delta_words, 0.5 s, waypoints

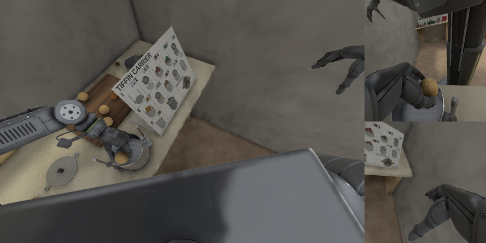R 411 280 284, 0 100 0, -17 0 98, 81, tips 13 -11 103, 18 89 104, 3 90 105, -11 90 102, -24 88 86. L -208 471 106, 1 89 -45, -100 0 -2, 26, tips 13 -12 104, 13 -64 105, 5 -37 56, -9 -35 49, -18 -34 45. Base. Camera 617, 0 89 46, 100 0 0

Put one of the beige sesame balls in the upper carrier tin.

R right 0 tipaway 0 L left 1 down 53 away 1 close 15t500494500i501506499m500500501r500500500l500500500 B500500500
